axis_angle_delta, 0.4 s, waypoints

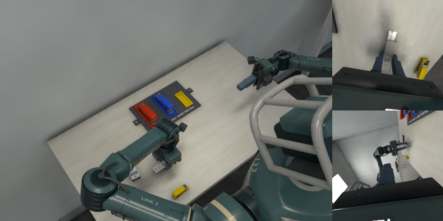R 416 -206 166, 0 100 -1, 1 -1 -100, 0. L 394 147 21, 0 4 -100, -100 1 0, 24. Base. Camera -68 467 1124, 47 -34 -81, -59 -81 -1

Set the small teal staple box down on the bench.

right position: 0.0 0.0 0.0; rotation: -0.04 -0.72 -0.69 0.3
left position: 0.0 1.0 0.3; rotation: -0.96 0.26 0.03 1.9; gripper: 2.3
base: 0.0 0.0 0.0
